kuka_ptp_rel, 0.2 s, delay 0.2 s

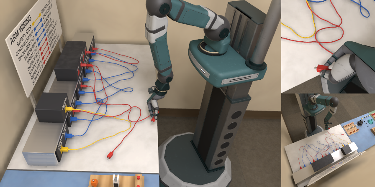R joints -8 56 139 -28 88, 361 75 856, 7 62 -78, 26 -77 -58, 3, tips 16 33 123, 16 57 125, 7 45 62. Torso joints 795. Base. Camera 696 918 1814, -22 -72 -66, -96 28 1

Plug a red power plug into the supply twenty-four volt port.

PTP_REL {A1 5.56, A2 -0.90, A3 -0.24, A4 2.03, A5 1.97}
GRIP(0.0)
SET_thumb({thumb_x 0.5, thumb_y 1.7, thumb_z -0.6})
SET_index({index_x 0.3, index_y -1.0, index_z -1.5})
